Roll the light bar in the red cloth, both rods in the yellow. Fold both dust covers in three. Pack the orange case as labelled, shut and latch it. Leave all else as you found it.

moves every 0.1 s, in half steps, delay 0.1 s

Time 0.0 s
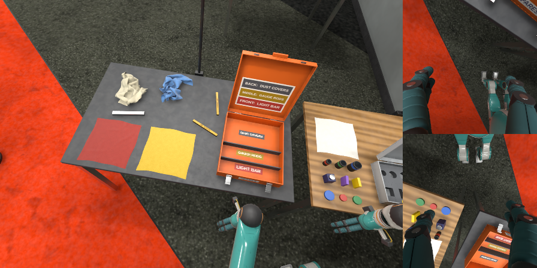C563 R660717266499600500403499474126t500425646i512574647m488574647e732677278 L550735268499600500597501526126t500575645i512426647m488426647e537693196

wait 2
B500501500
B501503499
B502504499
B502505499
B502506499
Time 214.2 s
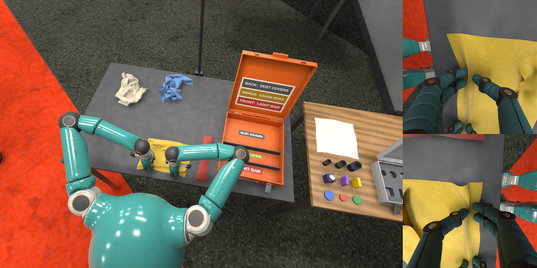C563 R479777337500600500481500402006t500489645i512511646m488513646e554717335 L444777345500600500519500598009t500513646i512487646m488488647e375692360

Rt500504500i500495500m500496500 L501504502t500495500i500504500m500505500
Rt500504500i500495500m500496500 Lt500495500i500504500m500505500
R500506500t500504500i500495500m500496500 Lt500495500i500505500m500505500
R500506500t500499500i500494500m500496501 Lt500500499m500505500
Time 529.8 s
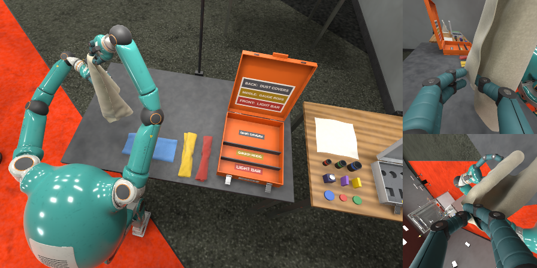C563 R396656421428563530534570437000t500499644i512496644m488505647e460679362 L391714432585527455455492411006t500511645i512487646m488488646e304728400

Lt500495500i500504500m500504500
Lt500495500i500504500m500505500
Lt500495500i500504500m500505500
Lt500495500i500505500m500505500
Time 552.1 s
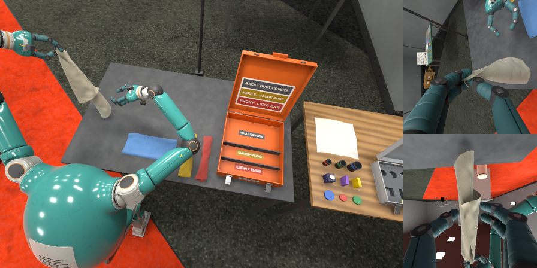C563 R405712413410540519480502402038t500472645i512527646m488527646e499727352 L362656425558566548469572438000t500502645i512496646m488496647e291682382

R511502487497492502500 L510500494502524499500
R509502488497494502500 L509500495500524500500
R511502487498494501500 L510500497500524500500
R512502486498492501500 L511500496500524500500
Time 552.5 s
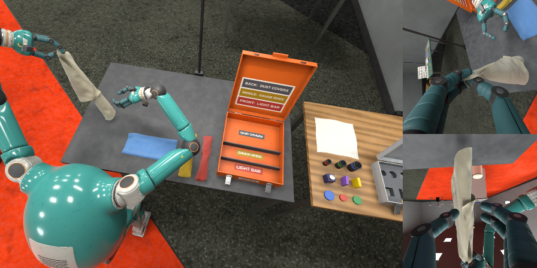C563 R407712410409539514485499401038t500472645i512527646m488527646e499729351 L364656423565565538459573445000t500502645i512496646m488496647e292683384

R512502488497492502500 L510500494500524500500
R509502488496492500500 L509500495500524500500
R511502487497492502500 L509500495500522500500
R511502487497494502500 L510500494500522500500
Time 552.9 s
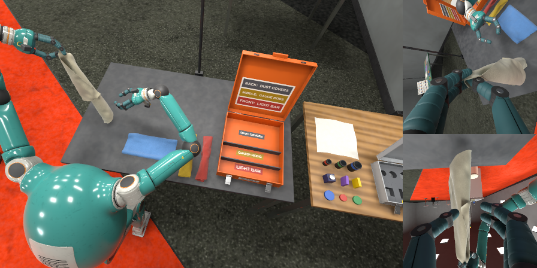C563 R410713407408538508490497401038t500472645i512527646m488527646e500730350 L367656422571566526450573453000t500502645i512496646m488496647e295684385

R510502489498494501500 L512498493501520502500e543514521
R508500490498494501500 L509500495501516502500e567528534
R508502493498496501500 L506506499500512500500e570532535
L503506501497506499500
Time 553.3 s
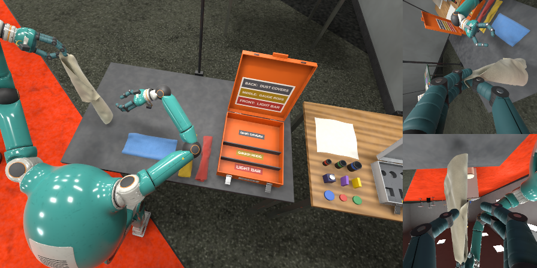C563 R412713404407537503495495400038t500472645i512527646m488527646e500731349 L369656420574566516444573461000t500502645i512496646m488496647e304686390

R501500497500498500500 Le518508506
hold
hold
L500500500
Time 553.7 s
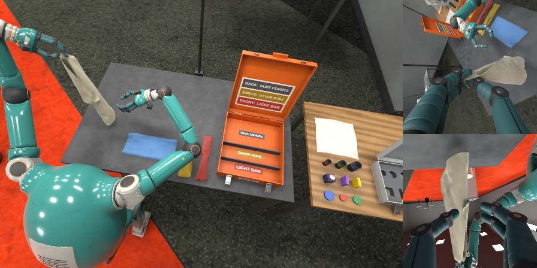C563 R412713404407537502496495400038t500472645i512527646m488527646e501732349 L369656420574565513443573462000t500502645i512496646m488496647e310689392

hold
hold
hold
hold
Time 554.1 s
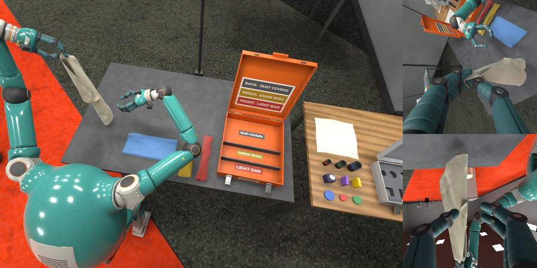C563 R412713404407537502496495400038t500472645i512527646m488527646e501732349 L369656420574566513443572461000t500502645i512496646m488496647e309689392

hold
hold
hold
hold
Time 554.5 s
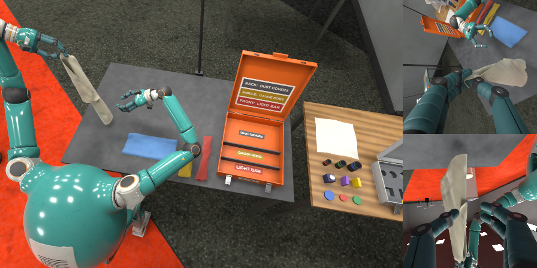C563 R412713404407537502496495400038t500472645i512527646m488527646e501732349 L369656420574566513443572461000t500502645i512496646m488496647e309689392

hold
hold
hold
hold
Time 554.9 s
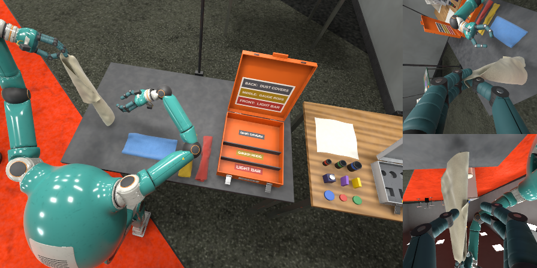C563 R412713404407537502496495400038t500472645i512527646m488527646e501732349 L369656420574566513443572461000t500502645i512496646m488496647e309689392

hold
hold
hold
hold
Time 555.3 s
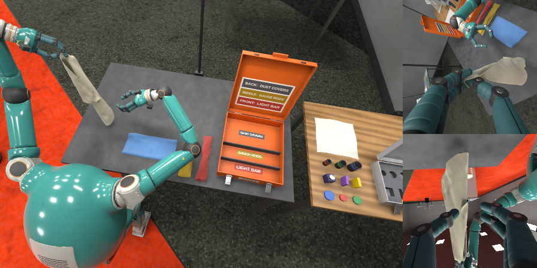C563 R412713404407537502496495400038t500472645i512527646m488527646e501732349 L369656420574566513443572461000t500502645i512496646m488496647e309689392

hold
hold
hold
hold
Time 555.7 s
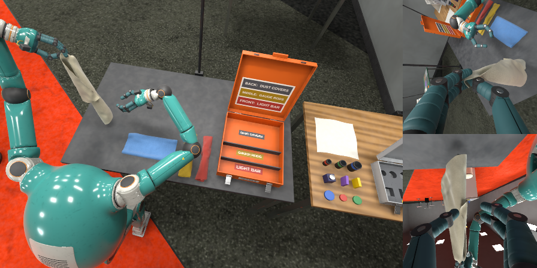C563 R412713404407537502496495400038t500472645i512527646m488527646e501732349 L369656420574566513443572461000t500502645i512496646m488496647e309689392

hold
hold
hold
hold
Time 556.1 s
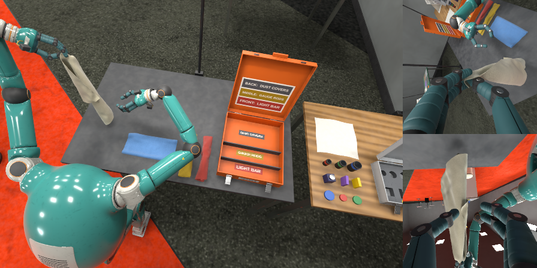C563 R412713404407537502496495400038t500472645i512527646m488527646e501732349 L369656420574566513443572461000t500502645i512496646m488496647e309689392

hold
hold
hold
hold
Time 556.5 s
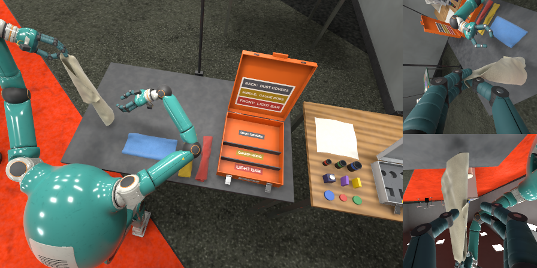C563 R412713404407537502496495400038t500472645i512527646m488527646e501732349 L369656420574566513443572461000t500502645i512496646m488496647e309689392

hold
hold
hold
hold
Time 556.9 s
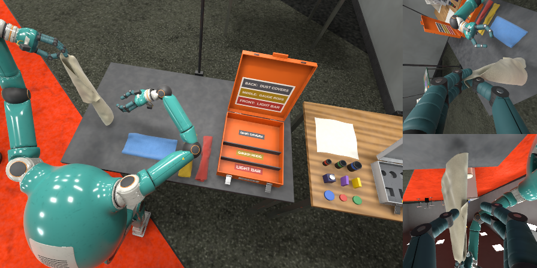C563 R412713404407537502496495400038t500472645i512527646m488527646e501732349 L369656420574566513443572461000t500502645i512496646m488496647e309689392

hold
hold
hold
hold
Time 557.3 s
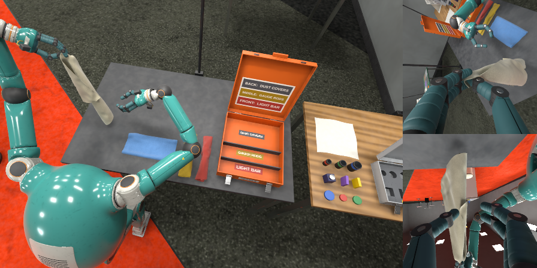C563 R412713404407537502496495400038t500472645i512527646m488527646e501732349 L369656420574566513443572461000t500502645i512496646m488496647e309689392

hold
hold
hold
hold
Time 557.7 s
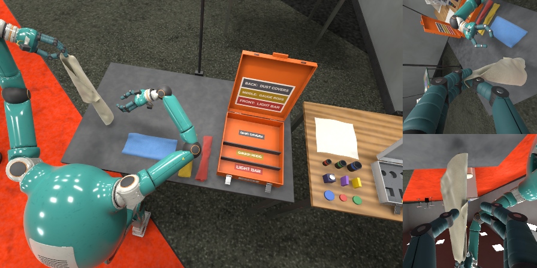C563 R412713404407537502496495400038t500472645i512527646m488527646e501732349 L369656420574566513443572461000t500502645i512496646m488496647e309689392

hold
hold
hold
hold
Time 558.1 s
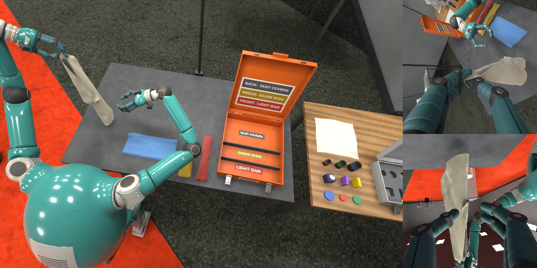C563 R412713404407537502496495400038t500472645i512527646m488527646e501732349 L369656420574566513443572461000t500502645i512496646m488496647e309689392

hold
hold
hold
hold
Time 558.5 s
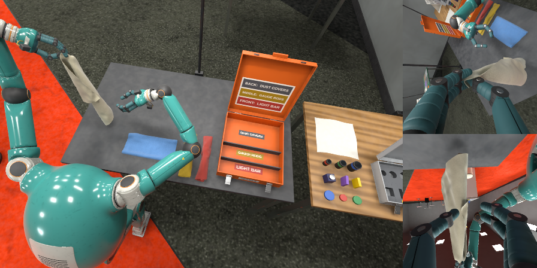C563 R412713404407537502496495400038t500472645i512527646m488527646e501732349 L369656420574566513443572461000t500502645i512496646m488496647e309689392

hold
hold
hold
hold
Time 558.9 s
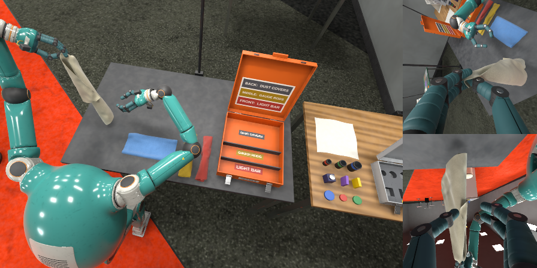C563 R412713404407537502496495400038t500472645i512527646m488527646e501732349 L369656420574566513443572461000t500502645i512496646m488496647e309689392

hold
R486496508496496498500t500504500i500495500m500496500
R474494516495492496500e475484532
R467494520495490496500t500504500m500496500
R467494520495490496500m500499500
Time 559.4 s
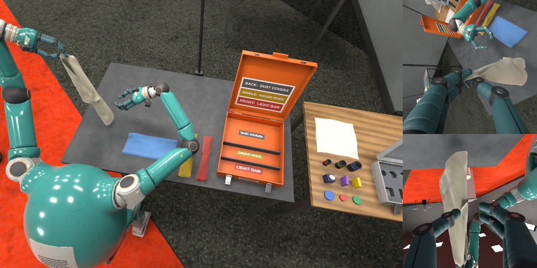C563 R409713406408539497500492400032t500475645i512523646m488524646e498730353 L369656420574566513443572461000t500502645i512496646m488496647e310689392

R467494520494490494500t500510497i500493498m500493498
R469494519494492494500t500503500i500498500m500498500
R469494519495492496500t500508498i500493499m500494499
R469494519495490496500t500496502i500503501m500502501
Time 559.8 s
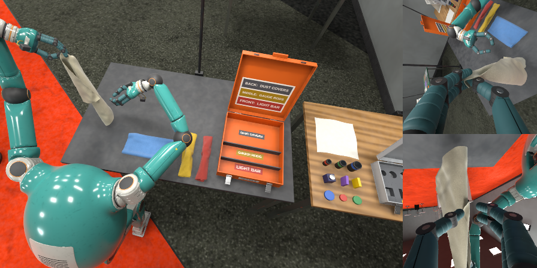C563 R402711410410542489506488401022t500481644i512519646m488520645e489727361 L369656420574566513443572461000t500502645i512496646m488496647e310689392

R467494520495490496500m500502501
R469494519495492496500
R481496511
R495498503499498498500
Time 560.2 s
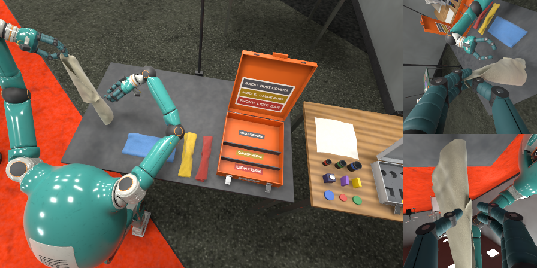C563 R395710414412544481513484402027t500478646i512521646m488521646e478724369 L369656420574566513443572461000t500502645i512496646m488496647e310689392

hold
hold
hold
hold
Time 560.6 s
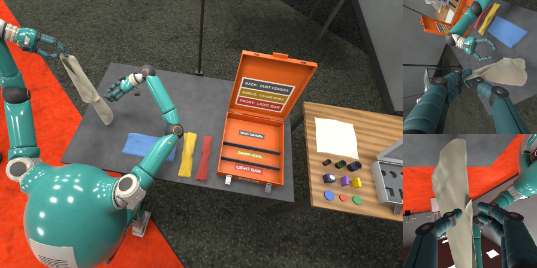C563 R395710413413545481513484402027t500478646i512522646m488522646e478724369 L369656420574566513443572461000t500502645i512496646m488496647e310689392

hold
hold
hold
hold
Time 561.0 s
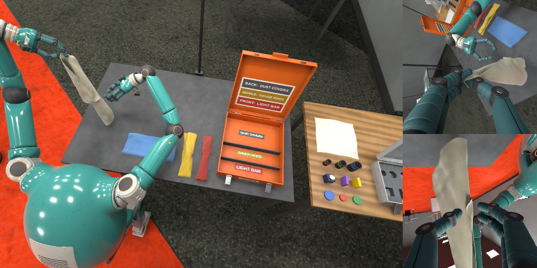C563 R395710413412544481513484402027t500478646i512522646m488522646e478724369 L369656420574566513443572461000t500502645i512496646m488496647e310689392

hold
R490504499
R482506497
R476508496e497500502
R478508495
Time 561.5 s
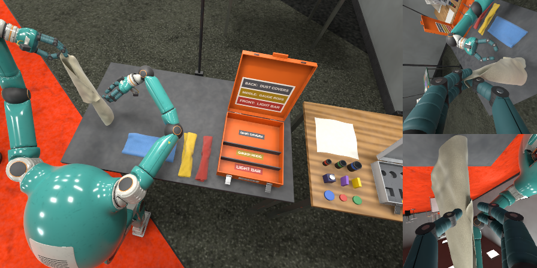C563 R393711413412544481513484402027t500478646i512522646m488522646e478724370 L369656420574566513443572461000t500502645i512496646m488496647e310689392

R478508495
R479508496
R479508496
R479508496
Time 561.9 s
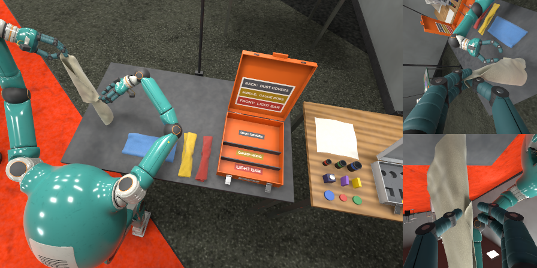C563 R388713412413545481513484402027t500478646i512522646m488522646e477725370 L369656420574566513443572461000t500502645i512496646m488496647e309689392

R478508495
R479506496
R487504498
hold
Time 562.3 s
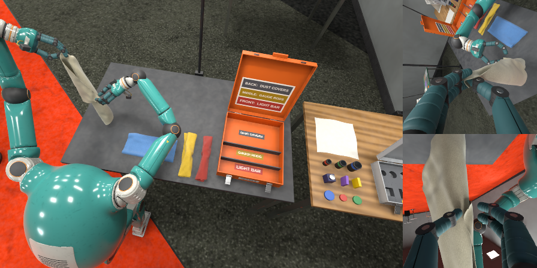C563 R384714411413544481513484402027t500478646i512522646m488522646e475726371 L369656420574566513443572461000t500502645i512496646m488496647e309689392

hold
hold
hold
hold
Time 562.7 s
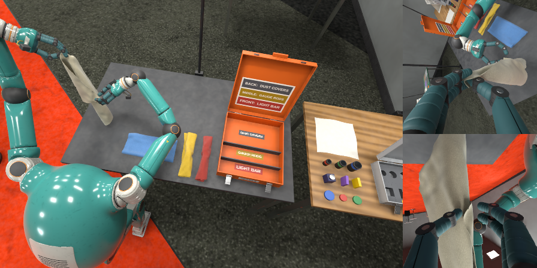C563 R384714411412544481513484402027t500478646i512522646m488522646e475726371 L369656420574566513443572461000t500502645i512496646m488496647e309689392

hold
hold
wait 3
R497500499
R493502500
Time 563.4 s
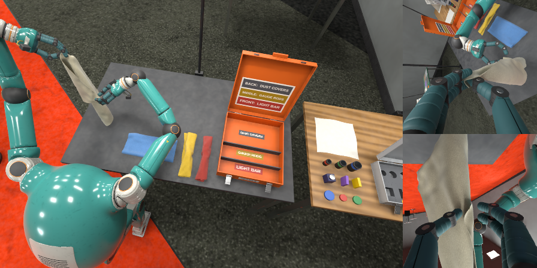C563 R384714411412544481513484402027t500478646i512522646m488522646e475726371 L369656420574566513443572461000t500502645i512496646m488496647e309689392

R492502498
R492502498
R492502498
R492502498
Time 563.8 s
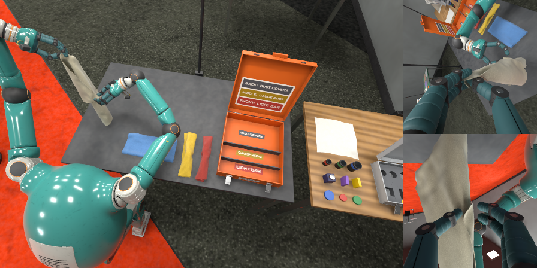C563 R382715411412544481513484402027t500478646i512522646m488522646e474726372 L369656420574566513443572461000t500502645i512496646m488496647e309689392

hold
hold
R500500500
hold
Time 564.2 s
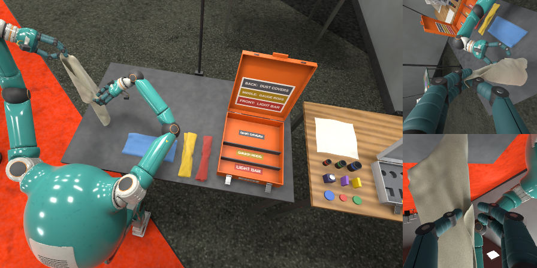C563 R381715411413544481513484402027t500478646i512522646m488522646e474726372 L369656420574566513443572461000t500502645i512496646m488496647e309689392

hold
hold
hold
hold
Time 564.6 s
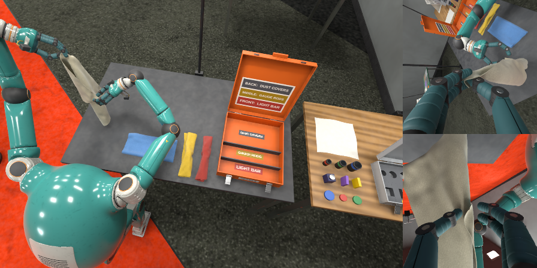C563 R381715411412544481513484402027t500478646i512522646m488522646e474726372 L369656420574566513443572461000t500502645i512496646m488496647e309689392

hold
hold
hold
hold
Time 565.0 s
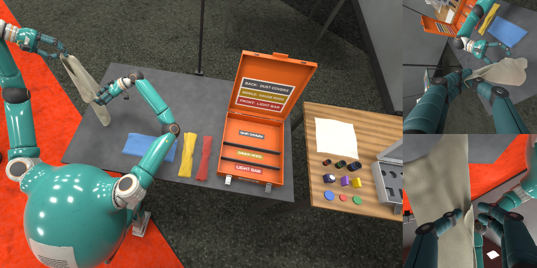C563 R381715411412544481513484402027t500478646i512522646m488522646e474726372 L369656420574566513443572461000t500502645i512496646m488496647e309689392

hold
hold
hold
hold
